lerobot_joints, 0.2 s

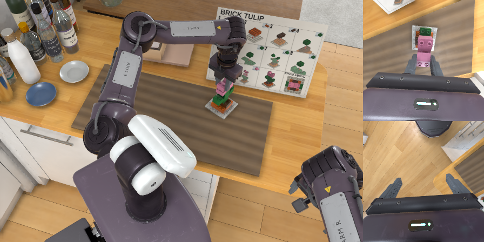R joints -23 146 46 119 -66 46 163, 408 -175 323, 0 0 -100, 0 100 0, 110. L joints 114 45 -125 77 -76 20 -45, 558 350 163, 0 0 -100, 27 -96 0, 31. Torso joints 830. Base. Camera -20 -232 1176, 30 45 -84, 83 -56 0
{"right_j1.pos": -22.9, "right_j2.pos": 145.9, "right_j3.pos": 45.8, "right_j4.pos": 118.9, "right_j5.pos": -66.2, "right_j6.pos": 45.6, "right_j7.pos": 163.0, "right_grip.pos": 100, "left_j1.pos": 114.0, "left_j2.pos": 45.1, "left_j3.pos": -125.3, "left_j4.pos": 77.2, "left_j5.pos": -76.3, "left_j6.pos": 20.1, "left_j7.pos": -44.9, "left_grip.pos": 28, "t1.pos": 829.9, "forward.pos": 0.0, "left.pos": 0.0, "turn_left.pos": 0.0}

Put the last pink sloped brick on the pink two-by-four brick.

{"right_j1.pos": -22.8, "right_j2.pos": 145.9, "right_j3.pos": 45.8, "right_j4.pos": 118.9, "right_j5.pos": -66.2, "right_j6.pos": 45.6, "right_j7.pos": 163.0, "right_grip.pos": 100, "left_j1.pos": 113.6, "left_j2.pos": 45.3, "left_j3.pos": -125.2, "left_j4.pos": 77.3, "left_j5.pos": -75.9, "left_j6.pos": 19.8, "left_j7.pos": -44.7, "left_grip.pos": 18, "t1.pos": 829.9, "forward.pos": 0.0, "left.pos": 0.0, "turn_left.pos": 0.0}
